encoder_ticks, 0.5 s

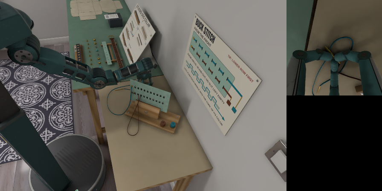R joints 36 43 62 40 -96 107, 551 -258 -2, 1 0 -100, -71 -70 -1, 7, tips 0 -15 135, 9 5 137, -9 5 137. Torso joints 581. Base. Camera -194 -753 889, 56 37 -74, 59 -81 4
2460,2540,2759,2501,956,3266,7,0,-15,135,9,5,137,-9,5,137,581,0,0,2048

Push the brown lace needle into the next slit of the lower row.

2460,2547,2775,2500,933,3278,0,0,-12,134,3,2,133,-3,2,133,581,0,0,2048
